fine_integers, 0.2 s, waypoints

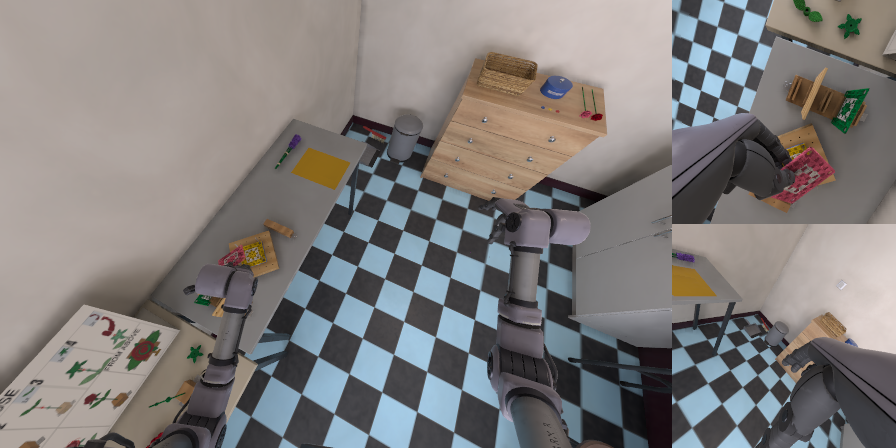R 592 -425 1120, 0 0 -100, 100 0 0, 96, tips 15 -12 123, 26 105 124, 5 106 125, -16 106 122, -40 102 103. L 381 383 1003, 65 53 -54, 36 42 83, 0, tips 15 -40 124, 21 -54 125, 5 -54 125, -12 -43 56, -28 -40 51. Base. Camera 222 8 1748, 44 6 -90, 13 -99 0
59195,-42487,111976,22208,22204,-11,9600,1500,-1205,12306,2592,10543,12444,500,10634,12532,-1610,10619,12174,-3972,10202,10318,38122,38317,100333,9278,22343,11532,0,1490,-3997,12377,2105,-5416,12511,500,-5397,12455,-1176,-4261,5550,-2775,-4018,5069,0,0,0

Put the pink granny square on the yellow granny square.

59218,-42452,111976,22212,22212,1,9600,1499,-1201,12307,2591,10539,12445,500,10631,12533,-1610,10615,12175,-3972,10200,10320,43145,38457,96333,10408,17291,15137,0,1908,-6613,11103,1994,-3951,11856,500,-4194,11777,-1154,-4182,5599,-2734,-3945,5115,49,-22,1
